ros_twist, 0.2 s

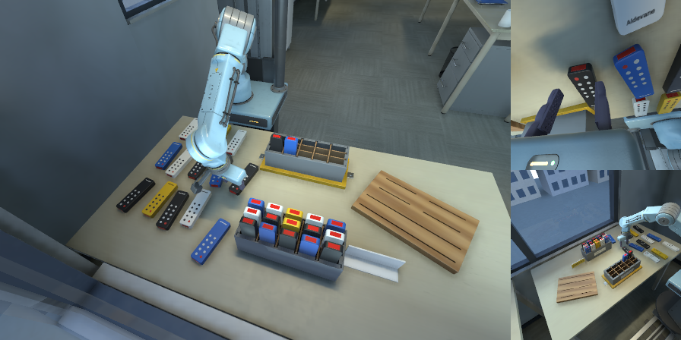R 601 197 52, -21 4 -98, -20 -98 0, 51. Base. Camera 999 465 624, -61 -26 -75, -33 94 -5

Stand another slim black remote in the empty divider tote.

twist: {linear: {x: -0.007, y: -0.002, z: -0.042}, angular: {x: 0.00, y: 0.00, z: 0.00}}
gripper: {position: 0.051}
cmd_vel: {linear: {x: 0.000, y: 0.000}, angular: {z: 0.00}}
